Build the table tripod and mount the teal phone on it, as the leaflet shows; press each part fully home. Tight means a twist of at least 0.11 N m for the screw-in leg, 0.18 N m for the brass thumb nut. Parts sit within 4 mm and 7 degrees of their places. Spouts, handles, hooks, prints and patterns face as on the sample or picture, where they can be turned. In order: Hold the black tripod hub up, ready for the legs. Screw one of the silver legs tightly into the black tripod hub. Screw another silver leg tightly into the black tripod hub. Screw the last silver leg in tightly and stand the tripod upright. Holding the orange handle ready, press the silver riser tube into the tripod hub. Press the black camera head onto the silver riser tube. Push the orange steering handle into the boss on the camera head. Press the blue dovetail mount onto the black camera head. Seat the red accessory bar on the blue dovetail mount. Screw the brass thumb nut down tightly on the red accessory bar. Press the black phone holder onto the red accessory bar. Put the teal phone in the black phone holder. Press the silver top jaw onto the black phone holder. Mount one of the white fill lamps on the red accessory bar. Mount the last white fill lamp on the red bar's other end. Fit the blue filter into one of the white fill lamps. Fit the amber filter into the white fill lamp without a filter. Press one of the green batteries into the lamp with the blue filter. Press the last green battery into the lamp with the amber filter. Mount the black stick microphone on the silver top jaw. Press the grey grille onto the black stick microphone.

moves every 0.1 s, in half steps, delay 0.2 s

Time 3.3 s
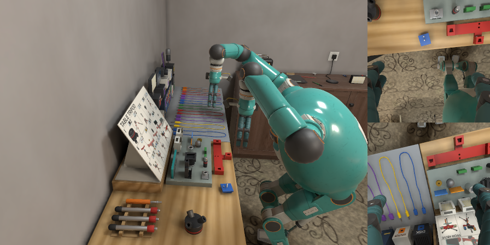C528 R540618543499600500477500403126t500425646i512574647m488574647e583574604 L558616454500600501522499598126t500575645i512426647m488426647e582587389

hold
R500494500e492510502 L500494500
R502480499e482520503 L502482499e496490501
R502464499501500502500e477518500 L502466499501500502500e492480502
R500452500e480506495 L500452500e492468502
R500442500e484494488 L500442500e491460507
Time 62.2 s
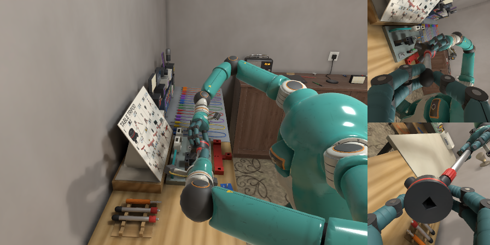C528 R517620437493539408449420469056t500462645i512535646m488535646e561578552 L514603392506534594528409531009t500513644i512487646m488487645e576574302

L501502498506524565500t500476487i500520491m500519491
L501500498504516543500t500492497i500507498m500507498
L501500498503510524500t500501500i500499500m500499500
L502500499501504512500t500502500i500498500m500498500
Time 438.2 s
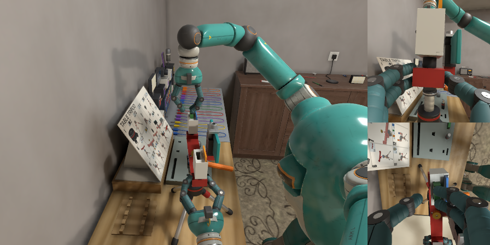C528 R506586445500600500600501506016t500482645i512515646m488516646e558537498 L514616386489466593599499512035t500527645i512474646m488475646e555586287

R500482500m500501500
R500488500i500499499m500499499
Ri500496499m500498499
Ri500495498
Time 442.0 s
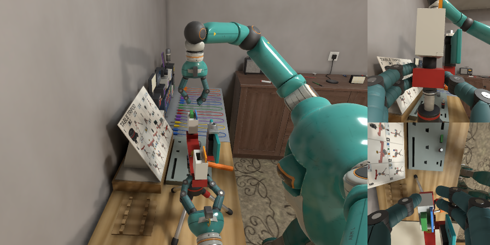C528 R512587464501600499600499504021t500480645i512519646m488519647e566539511 L514616386489467594599499512035t500527645i512474646m488475646e555586286

R521586560500506494500
R520590555501504496500e524532541
R519592553501504496500
R520592548499506496500
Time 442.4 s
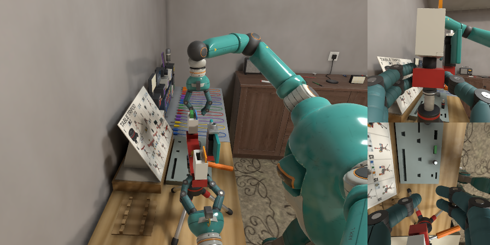C528 R517605477506600499600494501021t500480645i512519646m488519647e572547523 L514616386489467594599499512035t500527645i512474646m488475646e555586286

R519596545498506494500
R516598541500504494500
R515598539501504496500
R516598535501504496500e501524512
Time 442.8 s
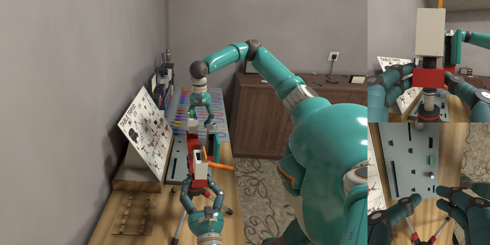C528 R521625487509600499600491497021t500480645i512519646m488519647e576555531 L514616386489467594599499512035t500527645i512474646m488475646e555586286

R516602533501504496500
R513598525501504498500
R514596519
R512586511
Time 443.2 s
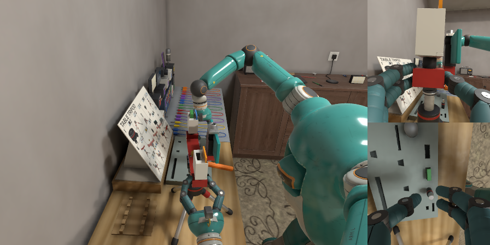C528 R525647495513599499599487494021t500480645i512519646m488519647e576561534 L514616386488467594599499512035t500527645i512474646m488475646e555586286

R510570506
R507556502
R506544500
R504536499e486508494
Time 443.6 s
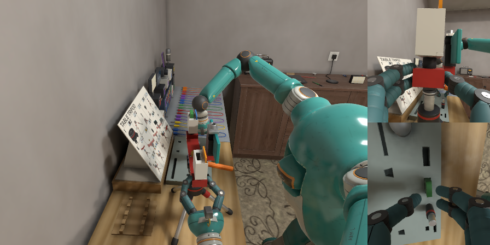C528 R527664497513599499599487493021t500480645i512519646m488519647e573567534 L514616386489467594599499512035t500527645i512474646m488475646e555586286

R504530499e488504493
R502522501
R502512501499500498500
hold
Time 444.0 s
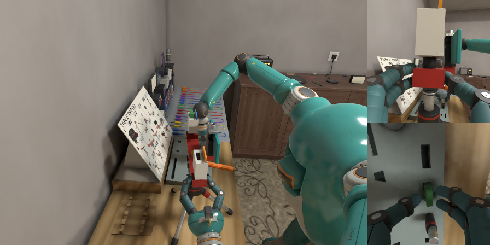C528 R528671496513599499599487493021t500480645i512519646m488519647e570570533 L514616386489467594599499512035t500527645i512474646m488475646e555586287

hold
hold
Rt500504500i500496500m500494499
hold
Rt500504500i500496500m500494500
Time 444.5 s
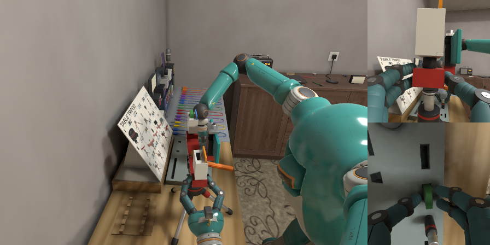C528 R528672496513599499599487493021t500480645i512519646m488519647e569570533 L514616386488467594599499512035t500527645i512474646m488475646e555586286

Rt500504500i500496500m500495500
Rt500504500i500496500m500496500
Rt500504500i500496500m500495500
Rt500499500i500496500m500499500
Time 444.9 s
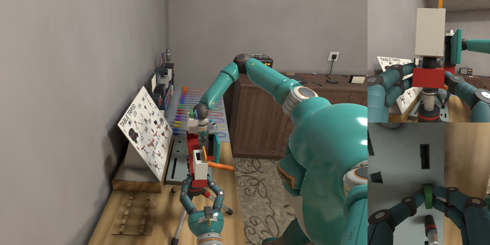C528 R528672496513599499599487493011t500485645i512514646m488512647e569570533 L514616386488467594599499512035t500527645i512474646m488475646e555586286

Rt500506497i500496498m500495498
Rt500520490i500486493m500485492
Rt500531481i500478488m500476487
R498490501t500533479i500476487m500474486
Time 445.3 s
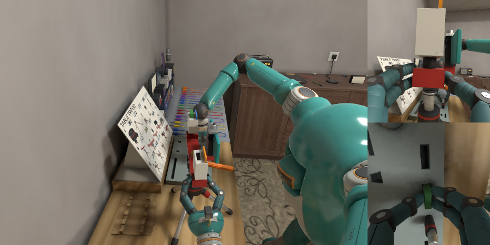C528 R528672496513599499599487493007t500486645i512511646m488510647e569570533 L514616386488467594599499512035t500527645i512474646m488475646e555586286

R498470501i500476487
R500440500t500531480
R499414498m500474486
R496398495
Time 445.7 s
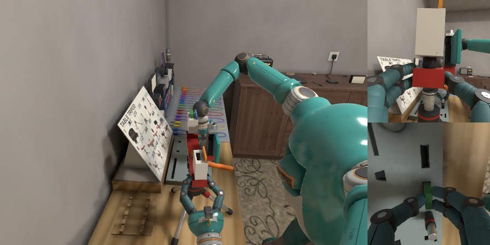C528 R528667496513599499599487493004t500489644i512511645m488510646e571569534 L514616386489467594599499512035t500527645i512474646m488475646e555586286

R497392490
R496392487500498500500e522466498
R495392481e514464492
R494394473499498498500e505468488
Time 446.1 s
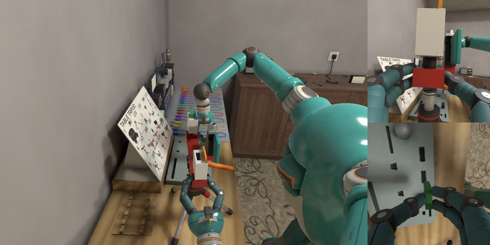C528 R528645495513599499599487493004t500489644i512511645m488510646e578563536 L514616386489467594599499512035t500527645i512474646m488475646e555586286

R495396466499498498500e498470484
R493398460500496500500e492464477
R491400453
R491404444499496498500 Li500528489
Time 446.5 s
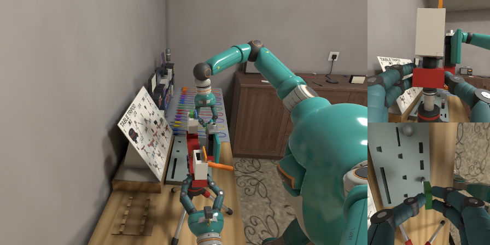C528 R527622489513599499599487495004t500489644i512511645m488510646e580556534 L514616386488466594599499512035t500527645i512474646m488475646e555586286

R489410439
R487414433500498500500
R488420427500498500500e469454442
R486424421500496500500
